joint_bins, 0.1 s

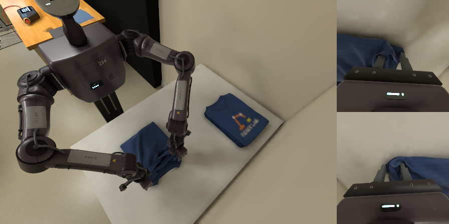R joints 91 22 -120 78 -51 3 58, 568 -103 38, 14 11 -99, -99 0 -14, 40. L joints 90 22 -119 77 -52 3 57, 569 104 37, 14 -11 -99, 99 0 14, 40. Torso joints 760. Base. Camera 745 -114 942, -40 35 -84, 66 75 0

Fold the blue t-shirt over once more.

128 127 128 125 128 130 126 92 128 127 128 125 128 129 127 93 128 128 128 128
